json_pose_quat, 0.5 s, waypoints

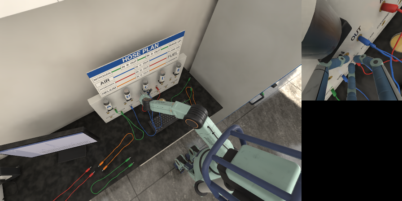R 682 191 173, 64 -19 -74, -77 -12 -63, 12, tips 0 -15 145, 12 6 144, -12 6 144. Base. Camera 163 454 1216, 39 -26 -89, -53 -85 1
{"arm": {"position": [0.682, 0.191, 0.173], "rotation": [0.164, -0.679, 0.641, -0.318], "gripper": 0.012, "thumb": [0.000, -0.015, 0.145], "index": [0.012, 0.006, 0.144], "middle": [-0.012, 0.006, 0.144]}, "base": [0.000, 0.000, 0.000]}

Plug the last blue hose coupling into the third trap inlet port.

{"arm": {"position": [0.685, 0.192, 0.173], "gripper": 0.007, "thumb": [0.000, -0.012, 0.147], "index": [0.009, 0.005, 0.146], "middle": [-0.010, 0.005, 0.146]}}
